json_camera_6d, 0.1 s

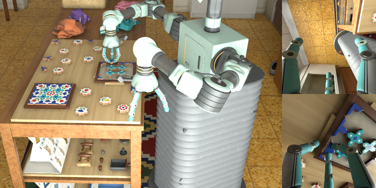R -163 -189 2076, -1 84 54, -2 54 -84, 30, tips 0 -38 146, 14 6 146, -14 6 146. L 12 49 1393, -1 84 54, -42 -49 76, 142, tips 0 82 147, 71 -41 147, -71 -41 147. Base. Camera 1018, 1 -84 -54
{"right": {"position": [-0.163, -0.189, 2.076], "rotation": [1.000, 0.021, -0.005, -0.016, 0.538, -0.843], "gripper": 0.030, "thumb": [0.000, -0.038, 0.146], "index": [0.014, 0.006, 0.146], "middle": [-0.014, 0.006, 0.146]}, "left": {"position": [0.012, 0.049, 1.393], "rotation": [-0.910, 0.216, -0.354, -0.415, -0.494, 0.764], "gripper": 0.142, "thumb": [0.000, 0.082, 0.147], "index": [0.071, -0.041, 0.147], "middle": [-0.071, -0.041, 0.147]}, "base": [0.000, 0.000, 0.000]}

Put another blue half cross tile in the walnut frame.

{"right": {"position": [-0.162, -0.180, 2.082], "rotation": [1.000, 0.020, -0.005, -0.015, 0.538, -0.843], "gripper": 0.015, "thumb": [0.000, -0.038, 0.146], "index": [0.008, 0.005, 0.144], "middle": [-0.008, 0.005, 0.144]}, "left": {"position": [0.012, 0.049, 1.393], "rotation": [-0.910, 0.217, -0.354, -0.415, -0.495, 0.763], "gripper": 0.142, "thumb": [0.000, 0.082, 0.147], "index": [0.071, -0.041, 0.147], "middle": [-0.071, -0.041, 0.147]}, "base": [0.000, 0.000, 0.000]}
